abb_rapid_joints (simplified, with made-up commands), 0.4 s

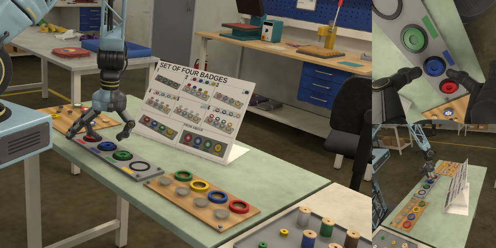R joints 11 43 22 119 -37 24 -87, 609 69 43, -1 0 -100, -60 80 1, 54, tips 0 -39 163, 30 125 156, 0 38 165, -30 124 157. Torso joints 606. Camera -483 -787 615, 83 43 -34, 49 -87 9
MoveAbsJ [10.8,43.0,21.5,119.4,-36.7,24.4,-87.4], v10, fine, tool0;
g_MoveTo 53.9;
Set_thumb [0.0,-39.1,162.6];
Set_index [30.3,124.8,156.5];
Set_middle [0.0,38.1,165.3];
Set_ring [-30.3,124.4,156.8];
Set_torso [606.3];

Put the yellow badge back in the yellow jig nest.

MoveAbsJ [1.8,45.9,22.7,112.3,-34.5,28.8,-81.5], v300, fine, tool0;
g_MoveTo 54.8;
Set_thumb [0.0,-39.5,162.2];
Set_index [30.3,124.3,156.4];
Set_middle [0.0,38.0,164.9];
Set_ring [-30.3,124.0,157.1];
